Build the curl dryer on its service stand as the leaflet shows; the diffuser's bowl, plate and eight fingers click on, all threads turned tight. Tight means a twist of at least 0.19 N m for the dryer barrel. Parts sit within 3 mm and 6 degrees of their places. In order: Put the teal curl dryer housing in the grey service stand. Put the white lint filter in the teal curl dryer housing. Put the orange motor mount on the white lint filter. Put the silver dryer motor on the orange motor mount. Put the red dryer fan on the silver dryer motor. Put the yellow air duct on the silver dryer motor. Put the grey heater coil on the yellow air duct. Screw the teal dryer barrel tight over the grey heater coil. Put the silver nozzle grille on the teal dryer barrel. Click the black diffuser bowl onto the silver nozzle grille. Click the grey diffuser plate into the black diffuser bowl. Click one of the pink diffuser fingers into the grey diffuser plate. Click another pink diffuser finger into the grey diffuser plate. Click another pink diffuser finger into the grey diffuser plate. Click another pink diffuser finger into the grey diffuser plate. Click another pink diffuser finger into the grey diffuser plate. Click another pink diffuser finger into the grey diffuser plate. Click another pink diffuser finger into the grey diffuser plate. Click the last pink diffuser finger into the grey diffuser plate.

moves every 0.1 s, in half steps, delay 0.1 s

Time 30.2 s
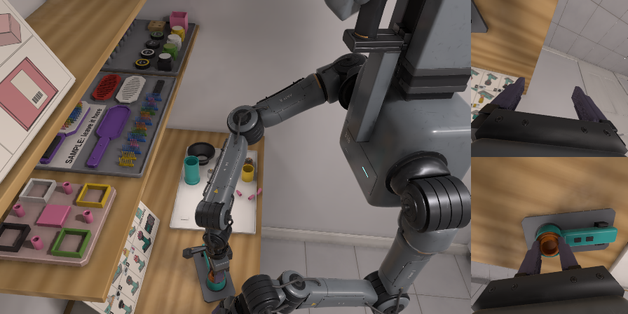C542 R493781416499600500464500593035e512676478 L493746349453588488513494401094e602728375

hold
hold
hold
hold
R500492500
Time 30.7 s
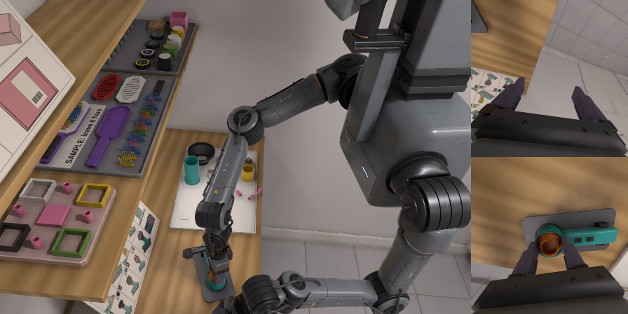C542 R493781416499600500464500593048e512676478 L493746349454588488513494401094e602728375

R500482500
R500470513
R497460537500502500500
R494460566
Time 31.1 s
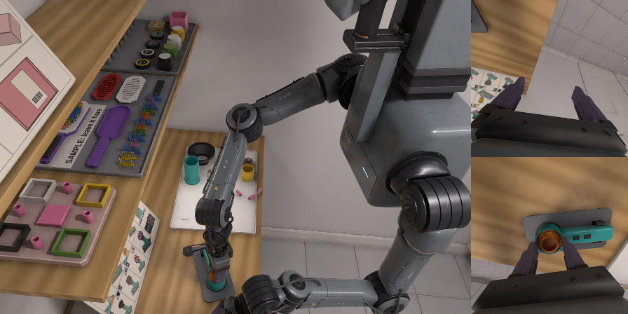C542 R493777417499600500464500593048e511674480 L493746349453588488513494401094e602728375

R492474592
R492484606501502498500
R493488608
R491486607498502499500
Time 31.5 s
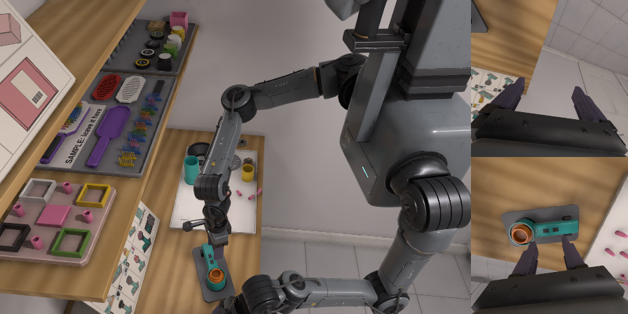C542 R491771436499600500465499594048e507670500 L493746349453588489513494401094e602728375

R491486607
R493488608501502498500e516476593
R493488608501504498500e520474586
R491486607
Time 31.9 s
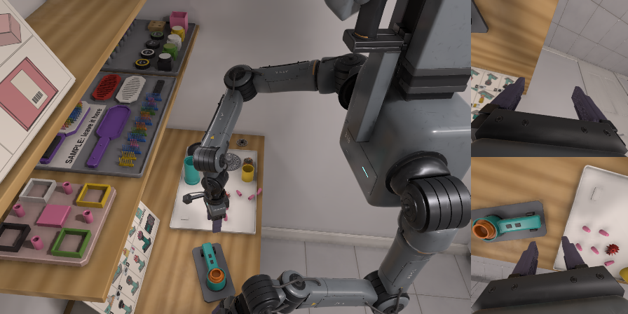C542 R490768460499600500466500594048e510665523 L493746349453588489513494401094e602728375

R490488609
R493488608501502498500
R491486607
R491488607500502500500
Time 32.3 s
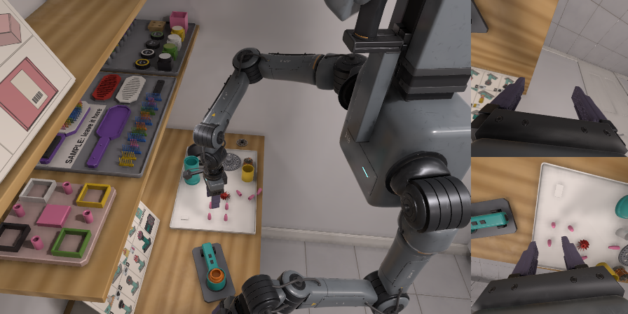C542 R488765484500600500468500595048e517660542 L493746349453588489513494401094e602728375

R491494607500502500500
R493502608e541482552
R491512607500502500500
R490526605500504500500
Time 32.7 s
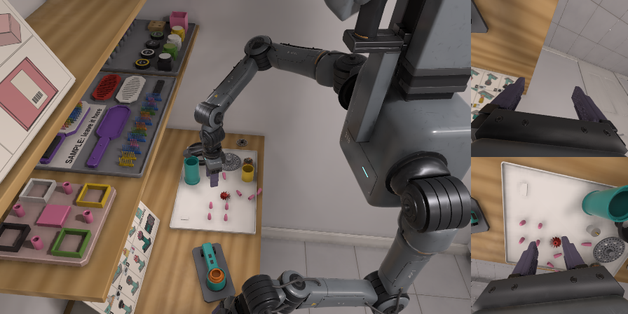C542 R486763508500600500469500595048e527656556 L493746349453588489513494401094e602728375

R495542600
R494548589
R495548578
R495540558
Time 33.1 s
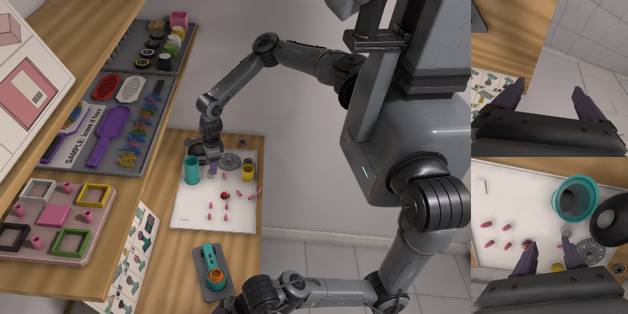C542 R484771530500600499471501596048e533657562 L493746349453588489513494401094e602728375

R497528537
R497516519
hold
hold
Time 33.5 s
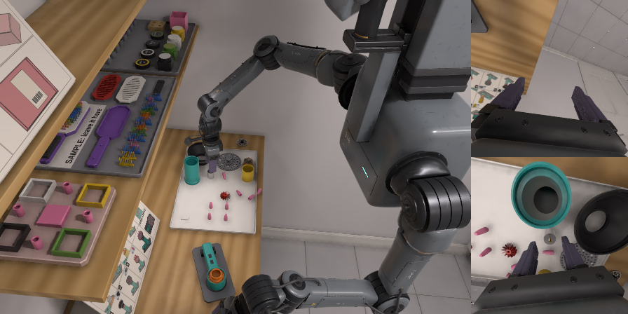C542 R483778539500600499471501596048e534660562 L493746349454588488513494401094e602728375

R500500500
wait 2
R501510498502502501492
R502522496
R502532496
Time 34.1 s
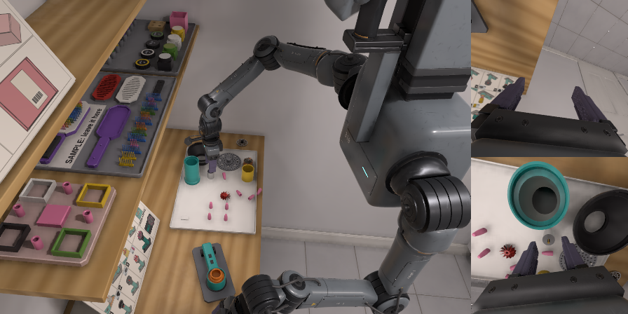C542 R483779539500600500472500596048e534660562 L493746349453588489513494401094e602728375

R500536500
R500532500
R501524498
R500514500500500500500
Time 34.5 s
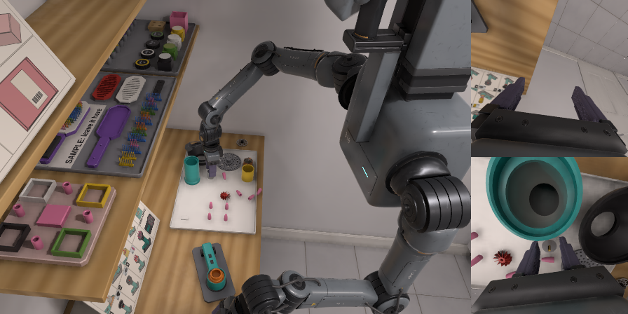C542 R483786539500600500472500596040e533664559 L493746349454588488513494401094e602728375

hold
hold
hold
R498498499500500500460
hold
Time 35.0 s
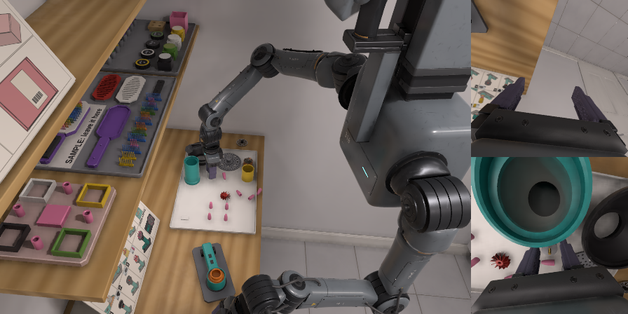C542 R483788539500600500472500596040e532666558 L493746349454588488513494401094e602728375

R500500500
hold
hold
hold
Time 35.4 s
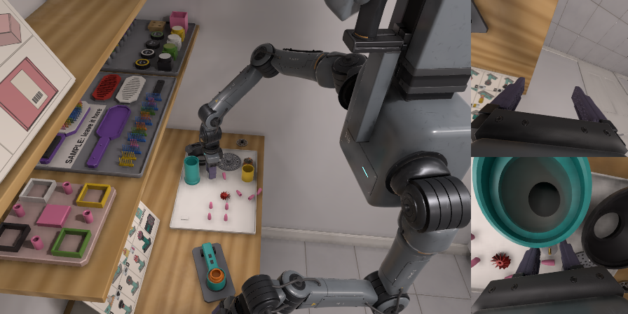C542 R483788539500600500472500596033e532665558 L493746349454588488513494401094e602728375

hold
hold
R500494500
R499480497
R499468479e497478505
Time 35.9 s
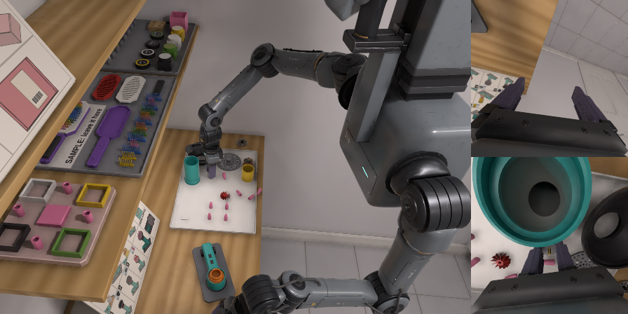C542 R484788539500600500472500596027e532665558 L493746349454588488513494401094e602728375

R504462448
R505464418500502500500
R508470399
R509474388501502498500
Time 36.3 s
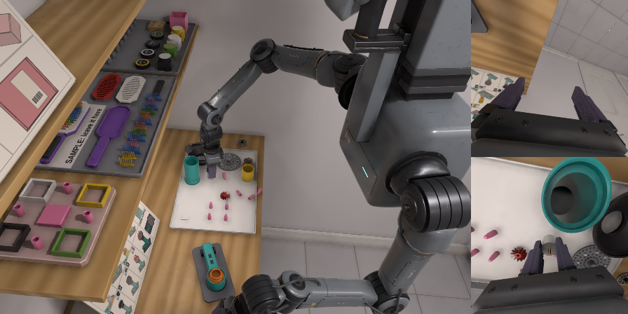C542 R484780528500600500473500596027e531661559 L493746349453588488513494401094e602728375

R510474386
R508474386500502500500
R509476388e461504449
R509476388e458502441
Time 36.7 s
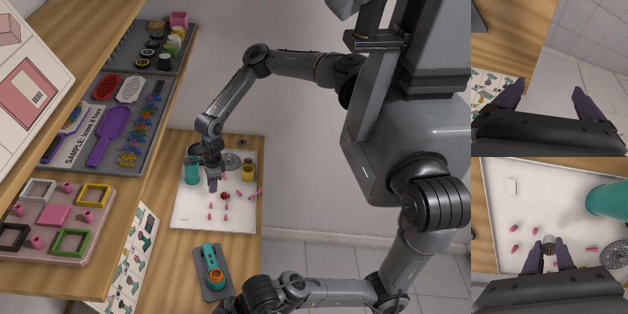C542 R486774503500600501474499597027e524663550 L493746349454588488513494401094e602728375

R509474388498502499500e458500436
R510474386e461506431
R509474388500502500500e463508426
R509476388e465506418
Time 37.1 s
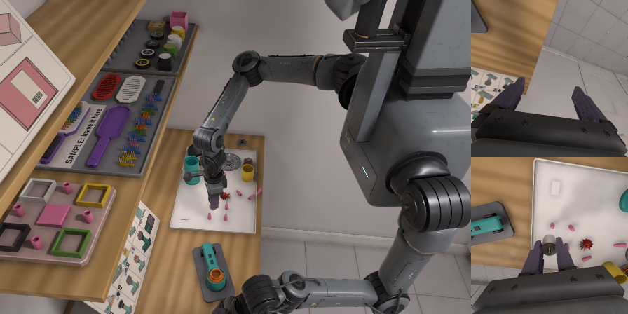C542 R488769478500600500475500597027e515663537 L493746349454588488513494401094e602728374

R507476387500502500500
R508478386
R510486386
R510498386500502500500
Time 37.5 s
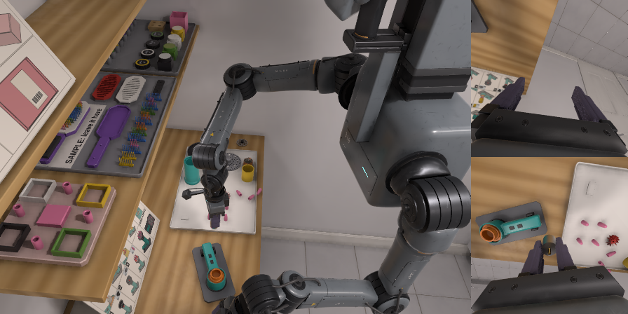C542 R490763453500600500476500597027e508665517 L493746349454588488513494401094e602728374

R510512386
R509520393
R508526403
R507526428
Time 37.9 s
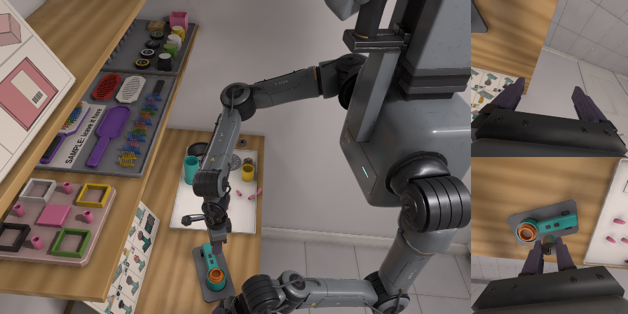C542 R492765428500600501477499597027e507668494 L493746349454588488513494401094e602728374

R504518453
R501510476499502502500
R500504491
hold
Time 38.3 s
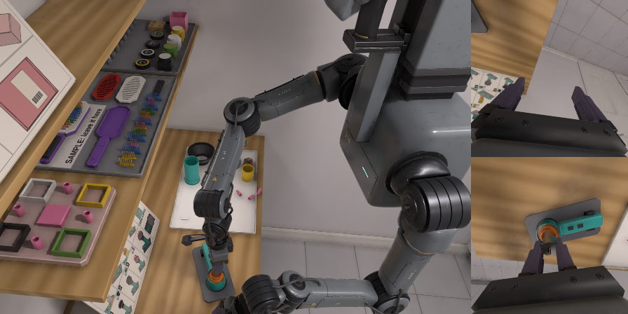C542 R493770417500600500478500598027e510671481 L493746349454588488513494401094e602728375

hold
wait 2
R498506499
R496516500
R498524499
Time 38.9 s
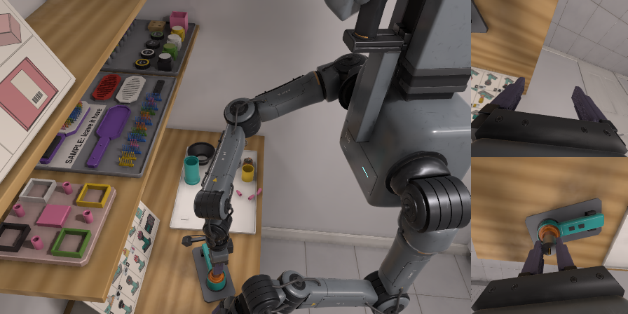C542 R493770416500600500478500598027e510672481 L493746349453588488513494401094e602728375

R500528500
R500526500
R500520500
R500510500
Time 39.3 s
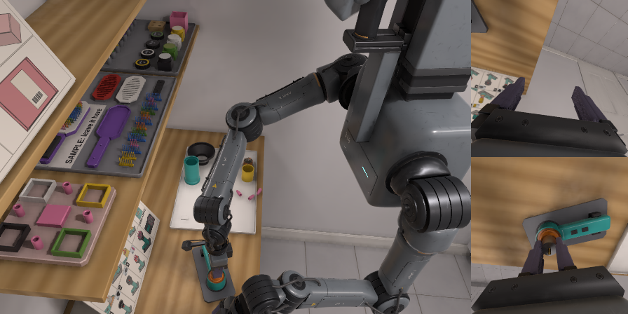C542 R493776416500600500478500598027e511675479 L493746349454588488513494401094e602728375

hold
hold
R500502500500500500523
hold
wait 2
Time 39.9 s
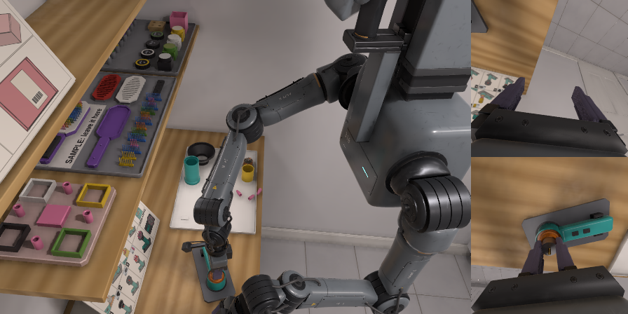C542 R493777416500600500478500598027e512675479 L493746349453588488513494401094e602728375

hold
hold
R500498500
R500488500
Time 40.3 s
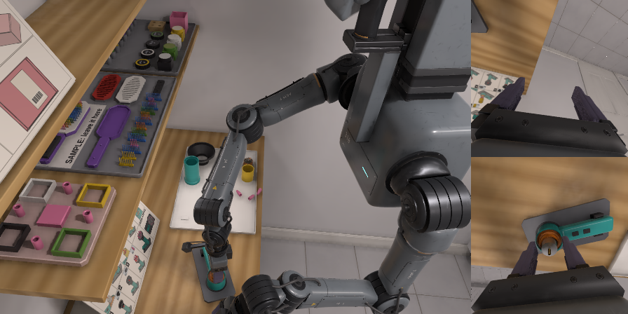C542 R493778416500600500478500598050e512675479 L493746349454588488513494401094e602728375

R500476500
R500458500
R500444504
R501442530
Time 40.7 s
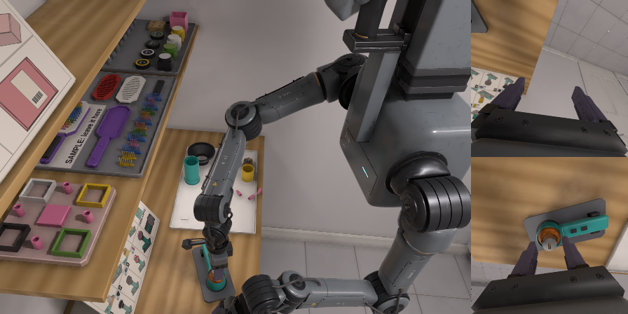C542 R493772416500600500478500598050e510673480 L493746349453588488513494401094e602728375

R503450557e477456564
R504478582e480458580
R506504599501502498500e491478594
R510518606
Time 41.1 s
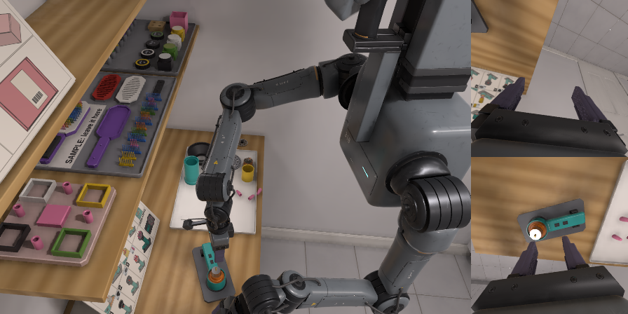C542 R493762428499600500478500598050e506664494 L493746349453588489513494401094e602728375

R507520606
R505520606500502500500
R507520606
R507520606
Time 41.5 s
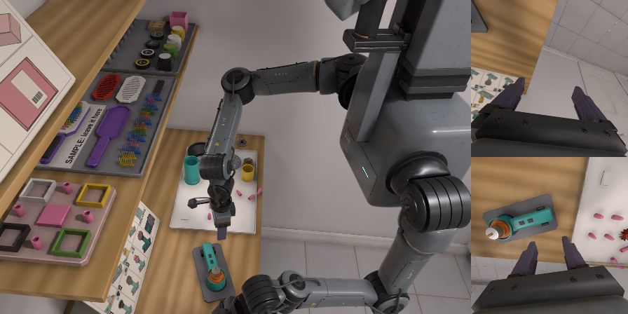C542 R495766451500600500480500598050e507664515 L493746349453588489513494401094e602728375

R508520605
R506520604500502500500
R507520606
R507518606
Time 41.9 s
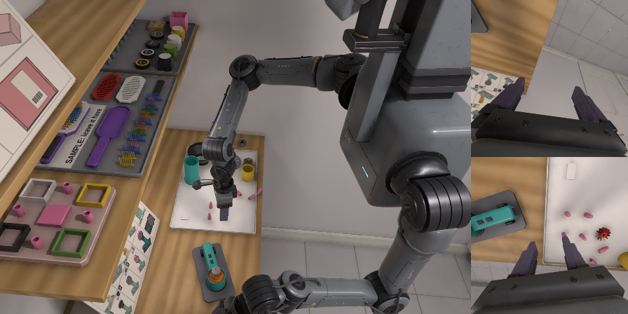C542 R497771474500600500481500598050e514664535 L493746349453588489513494401094e602728375

R505520606500502500500
R506526604
R507534597
R505544579
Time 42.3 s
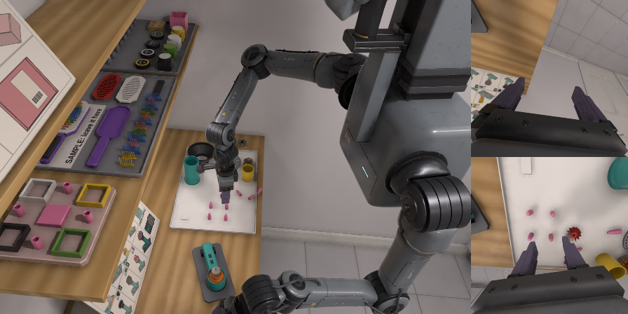C542 R498776498500600500482500598050e525663552 L493746349453588489513494401094e602728375

R503550557500502500500
R504544533
R502530514
R499514502
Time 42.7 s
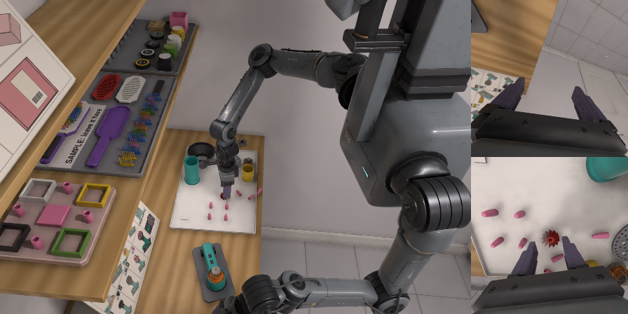C542 R499786512500600500483500598050e530665556 L493746349454588489513494401094e602728375

hold
hold
hold
hold
R498510499
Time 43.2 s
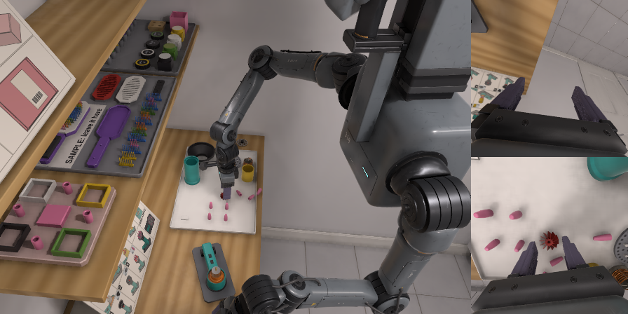C542 R499787512500600500482500598050e530666556 L493746349454588488513494401094e602728375

R498520499
R501524498
R500520500
R500512500
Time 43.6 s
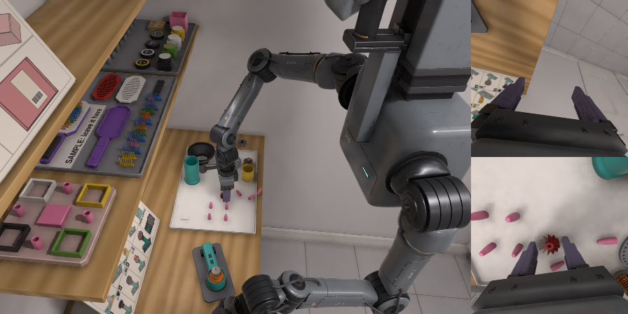C542 R499791512500600500483500598050e529668554 L493746349454588488513494401094e602728375

R500504500
hold
hold
R500500500500498500460
R500500500500498500460
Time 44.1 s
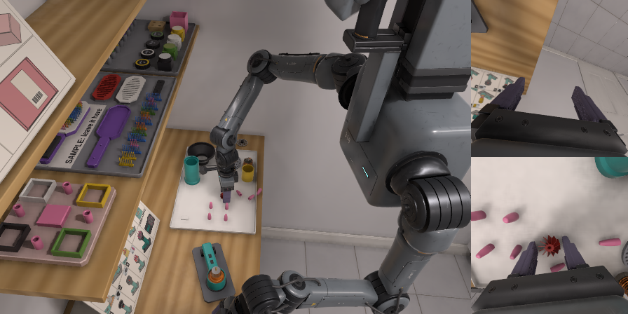C542 R499792512500600500482500598050e529669554 L493746349453588488513494401094e602728375

R500500500500500500460
R500500500500500500460
R500500500500500500490
R500500500500500500490
R500494500500500500490
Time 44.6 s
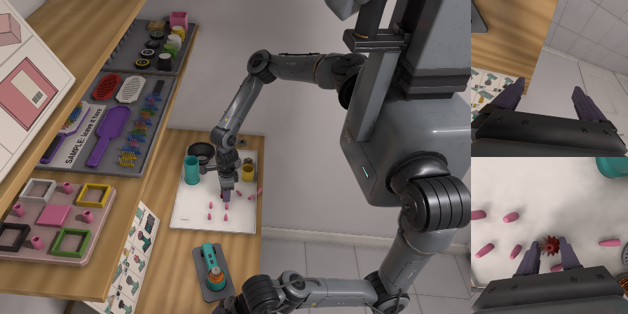C542 R499792512500600500482500598039e529669554 L493746349453588488513494401094e602728375

R500482500
R497464492500502500500
R497444479
R496438453500504500500
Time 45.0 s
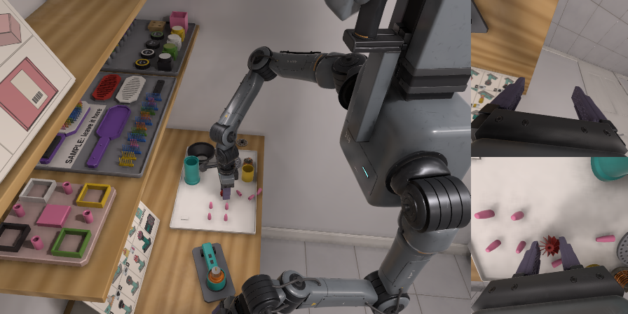C542 R499787510500600500483500598039e530667555 L493746349453588489513494401094e602728375

R496446424500506500500e469484473
R495456403501506498500
R495462399501506498500
R495464399500508500500
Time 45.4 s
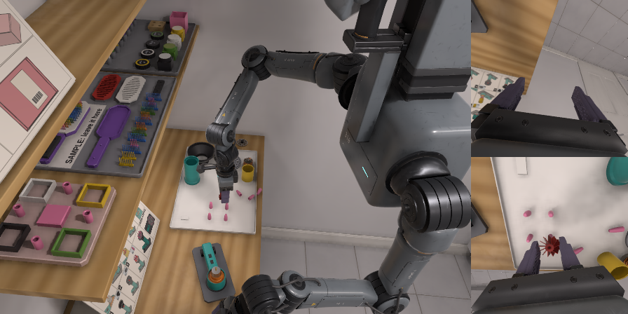C542 R498775493500600500487500599039e524664550 L493746349453588488513494401094e602728375

R493464398500508500500
R492464395500508500500
R493464398500506500500e459494421
R495464399500506500500
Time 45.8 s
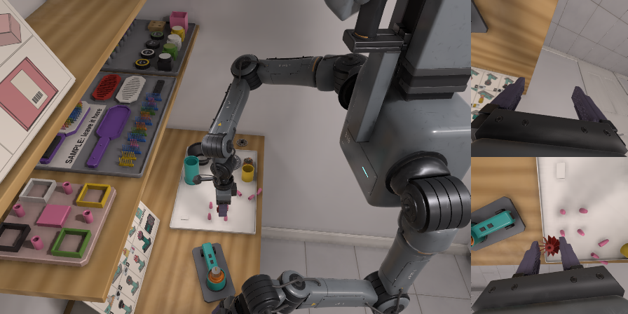C542 R496767470500600500493500600039e515665536 L493746349453588488513494401094e602728374

R493466398500508500500
R495472394501508498500
R493482394500506500500e473482397
R493494394500506500500e480484392
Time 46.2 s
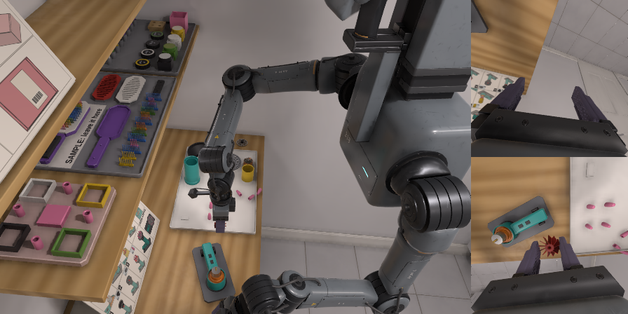C542 R495760447500600500498500600039e508664516 L493746349454588488513494401094e602728374

R492506395500506500500e493500394
R495518399
R495524412499504502500
R496524436
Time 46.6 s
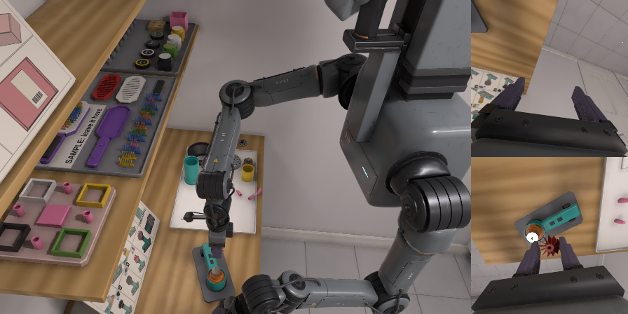C542 R493762424500600501502499600039e505663492 L493746349454588488513494401094e602728374

R498516459
R497508479
R499504493
hold
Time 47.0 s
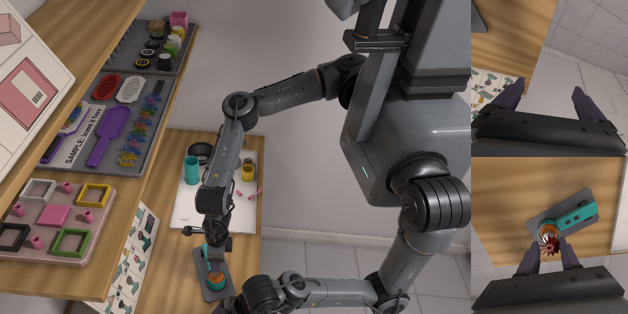C542 R493765416500600500503500600039e508666481 L493746349454588488513494401094e602728375

R500500500
hold
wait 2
R498508499
R499516497
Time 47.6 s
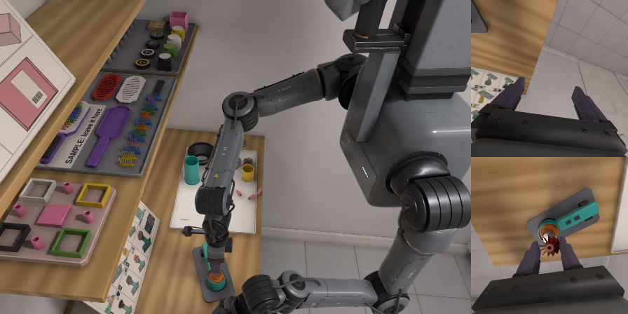C542 R493766416500600500503500600039e508666481 L493746349453588488513494401094e602728375

R501524498
R500528500
R499526502
R500520500
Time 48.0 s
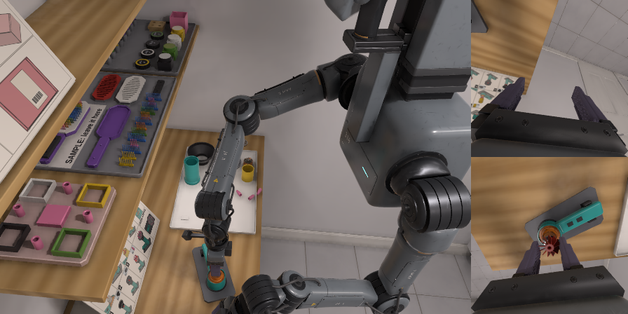C542 R493770416500600500503500600039e509669479 L493746349454588488513494401094e602728375

R500510500
hold
hold
R500502500501500498522
hold
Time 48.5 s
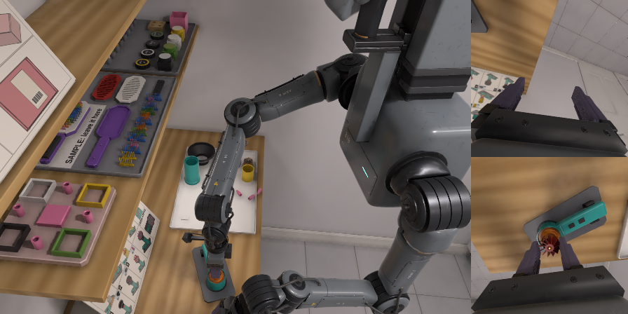C542 R493773416500600500503500600039e510670479 L493746349453588488513494401094e602728375

hold
hold
hold
R500500500
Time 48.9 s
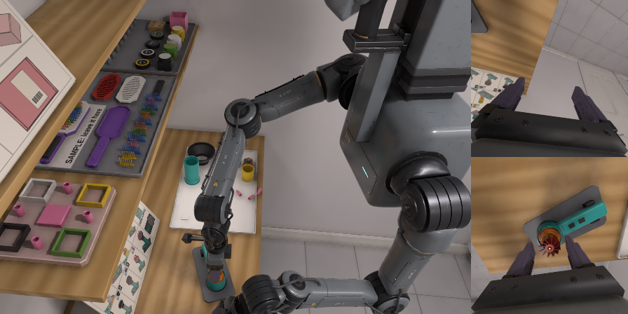C542 R493773416501600501503499600061e510670478 L493746349454588488513494401094e602728375

R500494500
R500482500
R500462509499502502500
R504444522499504502500
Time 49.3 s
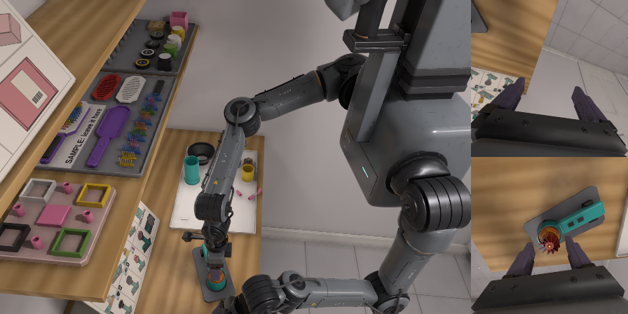C542 R493770416500600501503499600061e509669479 L493746349453588488513494401094e602728375

R511450550500508500500
R520474581501512498500
R526496605501514498500
R526508609498516499500e503498611
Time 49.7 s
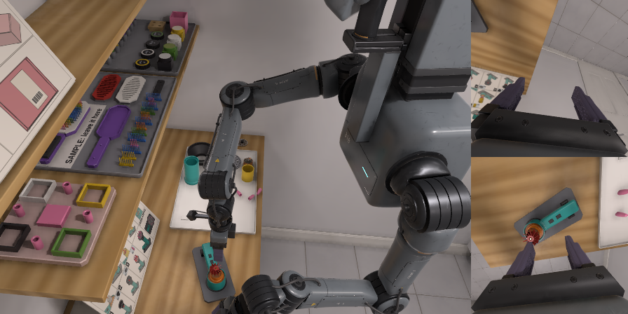C542 R496762430500600501510499599061e506665493 L493746349453588489513494401094e602728375

R527510607498518499500
R526510609501516498500
R527512607501516498500
R527510607500516500500
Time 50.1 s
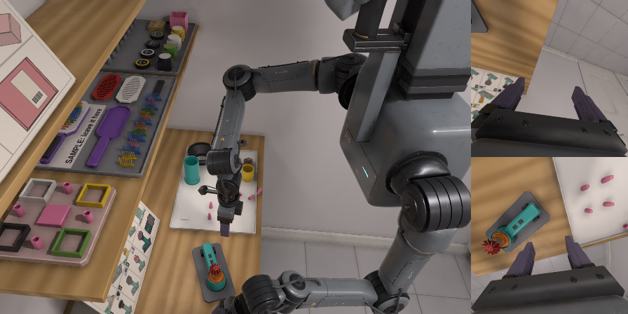C542 R502764454500600500523500597061e508665518 L493746349453588489513494401094e602728375

R526510609500516500500
R526510609500516500500
R527510607500516500500
R527510607501516498500e557482587
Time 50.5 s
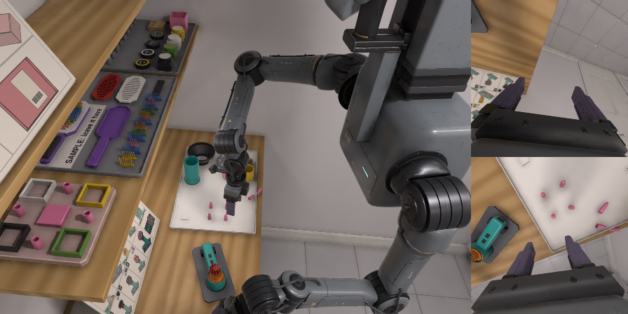C542 R508766478500600500535500594061e517664541 L493746349453588489513494401094e602728375

R524510608501516498500
R522510607500516500500
R527510607500516500500
R527510607500516500500
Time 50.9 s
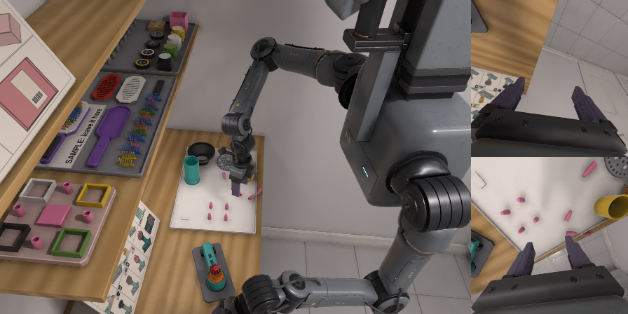C542 R513768502500600500546500589061e532660560 L493746349453588489513494401094e602727375

R526510609500516500500
R526512609500516500500
R524516599500516500500
R521522589500514500500
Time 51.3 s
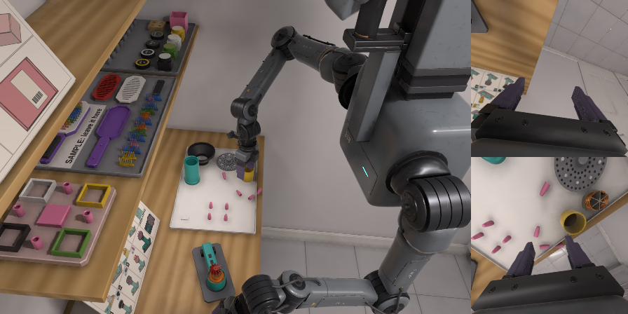C542 R519771526500600500557500582061e550656573 L493746349453588489513494401094e602727375

R516524566500510500500
R508524538
R504518515
hold
